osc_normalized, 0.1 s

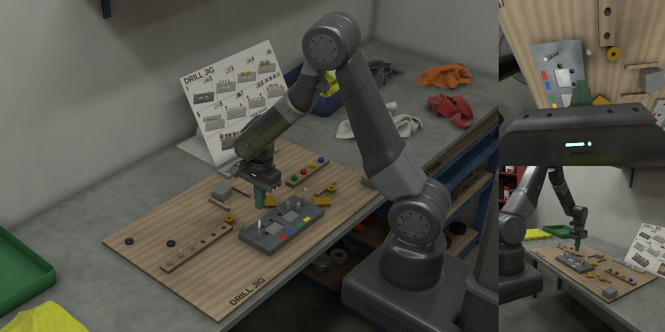R 494 54 93, 0 0 -100, 100 -1 0, 0. Base. Camera -458 1136 1163, 56 -62 -55, -74 -68 0

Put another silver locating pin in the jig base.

[0.012, 0.031, -0.002, 0.000, 0.000, -0.177, 0.53, 0.000, 0.000, 0.000]
